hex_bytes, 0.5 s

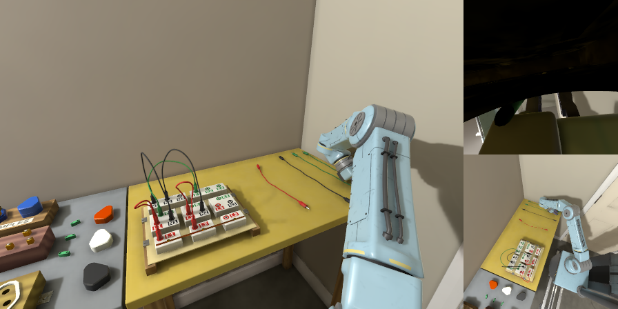R 421 410 590, 35 56 -75, 91 0 42, 21. Camera 426, -2 41 91, 100 4 0

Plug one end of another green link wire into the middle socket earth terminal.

80C80280A800800800DAE
